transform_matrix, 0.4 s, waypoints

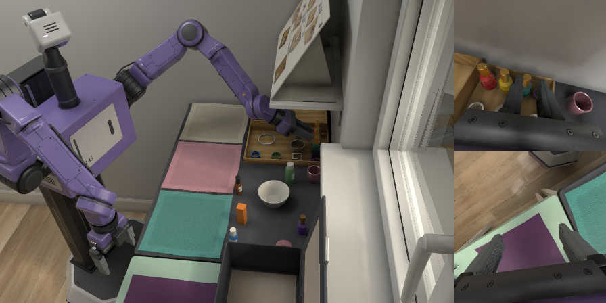R 427 -284 889, 0 0 -100, 0 100 0, 94. L 682 431 858, 76 35 -55, 42 -91 0, 26. Base. Camera 1075 -710 1829, -41 63 -66, 87 49 -7
right matrix: -1.000 0.000 0.000 0.427 0.000 1.000 0.000 -0.284 0.000 0.000 -1.000 0.889; gripper: 0.094
left matrix: 0.502 0.419 0.756 0.682 0.235 -0.908 0.347 0.431 0.832 0.003 -0.554 0.858; gripper: 0.026
base: 0.000 0.000 0.000

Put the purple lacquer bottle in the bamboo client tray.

left matrix: 0.511 0.275 0.815 0.629 0.151 -0.962 0.229 0.278 0.846 0.006 -0.533 0.869
